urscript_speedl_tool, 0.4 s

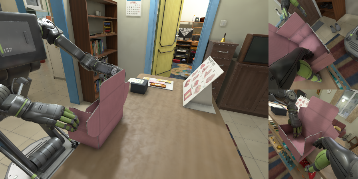R -253 363 390, 17 95 26, 97 -21 10, 80, tips 15 -1 125, 20 93 126, 4 95 125, -12 96 121, -28 96 106. L -118 450 588, 3 100 6, 36 -7 93, 83, tips 15 2 126, 21 -97 126, 5 -96 125, -12 -92 121, -27 -94 108. Base. Camera 1240, 2 45 89, 100 -5 0

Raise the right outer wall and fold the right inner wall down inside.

speedl(in_tool([0.021, 0.059, 0.035, 0.21, -0.34, -0.89]), a=5) # right
rq_move(36) # right
set_thumb([0.000, 0.000, 0.000]) # right
set_index([0.003, 0.006, -0.002]) # right
set_middle([0.000, 0.000, 0.000]) # right
set_ring([0.000, 0.000, 0.000]) # right
set_little([0.000, 0.000, 0.000]) # right
speedl(in_tool([0.000, 0.000, 0.000, 0.00, 0.00, 0.00]), a=5) # left
rq_move(39) # left
set_thumb([0.000, 0.000, -0.001]) # left
set_index([0.000, -0.003, 0.000]) # left
set_middle([0.000, -0.003, 0.001]) # left
set_ring([0.000, 0.003, 0.000]) # left
set_little([0.001, 0.003, 0.001]) # left
set_base([0.000, 0.000, 0.000])
